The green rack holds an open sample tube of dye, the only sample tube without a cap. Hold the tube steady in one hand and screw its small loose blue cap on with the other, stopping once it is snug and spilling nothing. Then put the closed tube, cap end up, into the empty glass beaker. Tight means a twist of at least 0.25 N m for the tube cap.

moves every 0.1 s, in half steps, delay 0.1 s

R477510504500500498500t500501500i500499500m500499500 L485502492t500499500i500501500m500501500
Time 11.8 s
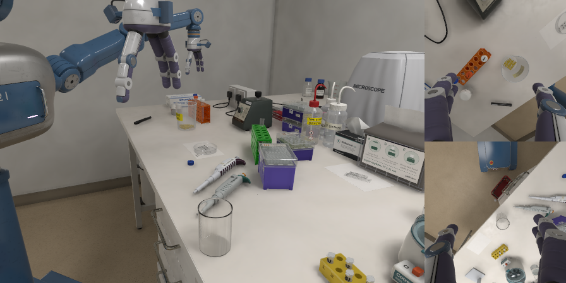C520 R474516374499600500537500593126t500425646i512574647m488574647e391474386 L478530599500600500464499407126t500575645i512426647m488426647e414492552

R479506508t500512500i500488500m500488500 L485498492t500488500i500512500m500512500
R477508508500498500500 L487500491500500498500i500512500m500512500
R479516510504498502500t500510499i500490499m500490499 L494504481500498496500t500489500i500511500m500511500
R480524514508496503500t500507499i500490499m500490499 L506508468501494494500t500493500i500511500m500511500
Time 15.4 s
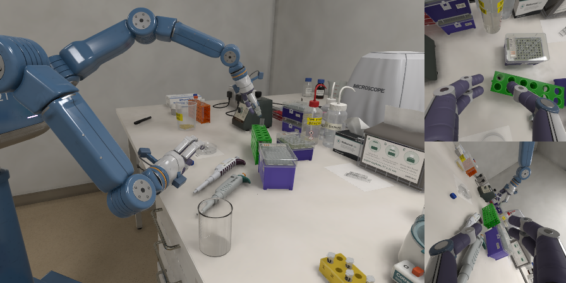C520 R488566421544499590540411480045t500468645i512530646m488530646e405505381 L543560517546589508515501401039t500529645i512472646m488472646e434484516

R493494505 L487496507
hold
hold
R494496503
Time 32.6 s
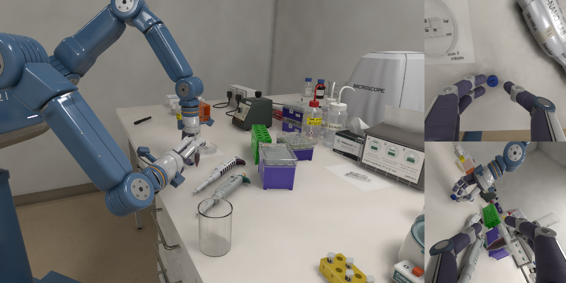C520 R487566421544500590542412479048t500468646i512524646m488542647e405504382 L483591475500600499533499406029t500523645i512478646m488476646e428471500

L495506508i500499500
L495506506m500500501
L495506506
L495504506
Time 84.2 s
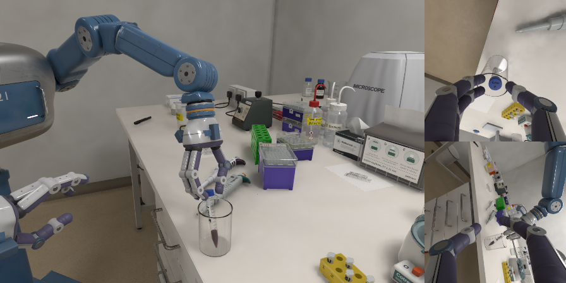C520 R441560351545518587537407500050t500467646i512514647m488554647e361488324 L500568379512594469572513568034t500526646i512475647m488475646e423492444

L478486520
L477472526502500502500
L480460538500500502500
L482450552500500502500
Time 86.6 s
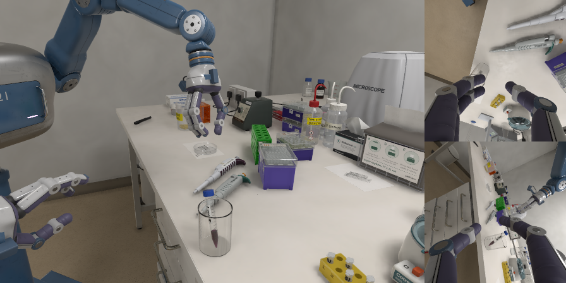C520 R441560351545518587537407500050t500467646i512514647m488554647e361488324 L499545409512594468572513568034t500526646i512475647m488475646e416467462

L494498501
hold
hold
L494498501
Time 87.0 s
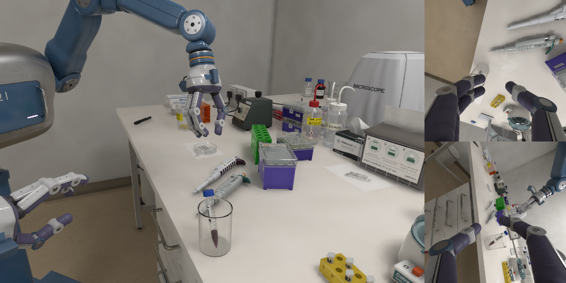C520 R441560351545518587537407500050t500467646i512514647m488554647e361488324 L499545409512594469572513568034t500526646i512475647m488475646e416467462

hold
hold
hold
hold
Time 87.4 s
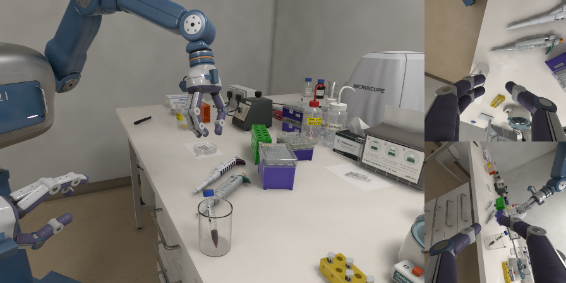C520 R441560351545518587537407500050t500467646i512514647m488554647e361488324 L499545409512594468572513568034t500526646i512475647m488475646e416467462

hold
hold
hold
hold
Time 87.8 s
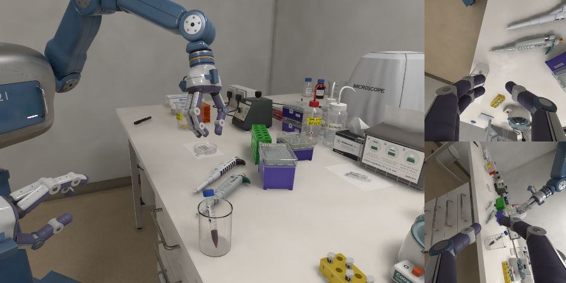C520 R441560351545518587537407500050t500467646i512514647m488554647e361488324 L499545409512594468572513568034t500526646i512475647m488475646e416467462

done
